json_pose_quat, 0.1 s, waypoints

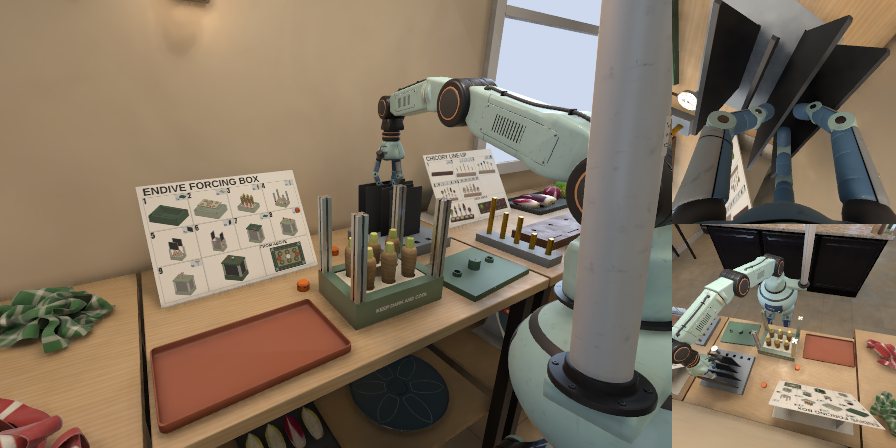R 657 -161 193, -1 0 -100, 100 -3 -1, 26, tips 0 -21 146, 18 10 147, -18 10 147. Base. Camera -180 585 449, 80 -50 -34, -54 -84 0
{"arm": {"position": [0.657, -0.161, 0.193], "rotation": [0.005, -0.719, -0.695, 0.005], "gripper": 0.026, "thumb": [0.000, -0.021, 0.146], "index": [0.018, 0.010, 0.147], "middle": [-0.018, 0.010, 0.147]}, "base": [0.000, 0.000, 0.000]}

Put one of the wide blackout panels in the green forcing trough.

{"arm": {"position": [0.657, -0.161, 0.188], "rotation": [0.003, -0.715, -0.699, 0.004], "gripper": 0.025, "middle": [-0.018, 0.011, 0.147]}}
